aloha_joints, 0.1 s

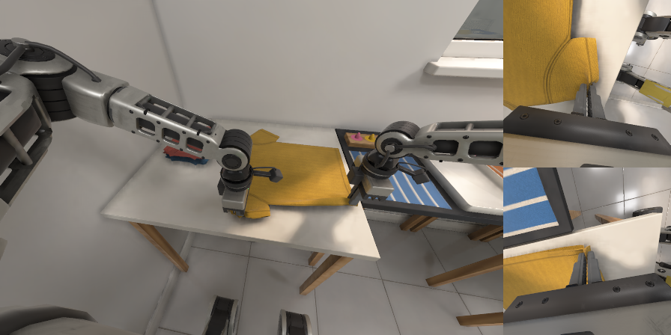R joints 105 45 -125 101 -84 64 -39, 447 -229 35, 0 0 -100, -100 -1 0, 5. L joints 101 28 -117 116 89 -66 -3, 357 85 36, 1 0 -100, -100 -1 -1, 5. Torso joints 305. Base. Camera 120 14 441, 70 12 -70, 17 -99 0
[1.761, 0.493, -2.039, 2.029, 1.553, -1.156, -0.055, 0.04, 1.835, 0.783, -2.180, 1.765, -1.459, 1.125, -0.683, 0.04, 0.305, 0.000, 0.000, 0.000]

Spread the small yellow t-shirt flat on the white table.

[1.761, 0.492, -2.039, 2.043, 1.547, -1.156, -0.040, 0.06, 1.839, 0.791, -2.183, 1.785, -1.467, 1.124, -0.671, 0.05, 0.305, 0.000, 0.000, 0.000]
